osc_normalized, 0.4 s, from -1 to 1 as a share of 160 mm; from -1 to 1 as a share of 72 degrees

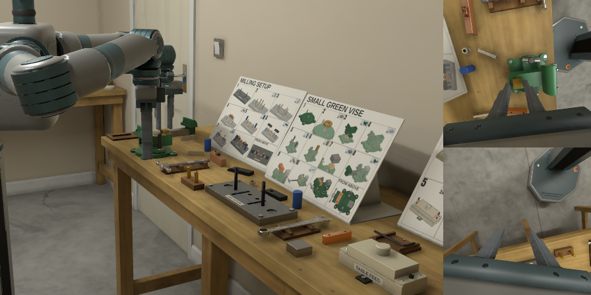R 389 -379 184, 1 0 -100, 5 100 0, 64. L 474 264 100, 0 -1 -100, -94 -33 0, 33. Base. Camera 343 -1667 535, 17 95 -26, 98 -17 2

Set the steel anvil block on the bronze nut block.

[0.438, -0.299, -0.159, -0.011, -0.040, -0.204, 0.00, -0.042, 0.438, 0.313, 0.000, 0.000, 0.000, 0.48, 0.000, 0.000, 0.000]
